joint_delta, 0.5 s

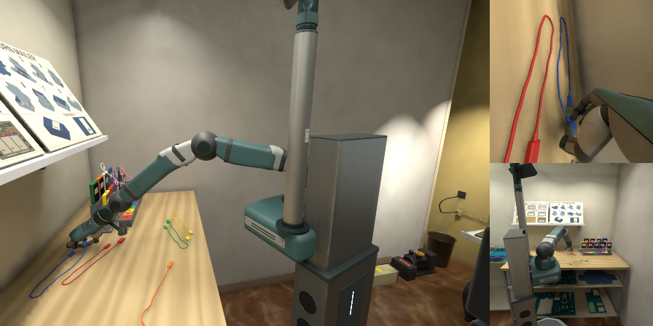R joints -55 70 60 1 -48, 519 629 11, 56 1 -83, -3 100 0, 3, tips 18 33 106, 18 60 107, 7 43 66. Torso joints 649. Base. Camera -463 631 501, 79 -58 -20, -58 -81 3

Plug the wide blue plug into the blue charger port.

R488333670507516497t501512494i503488494m500501496 B500500500
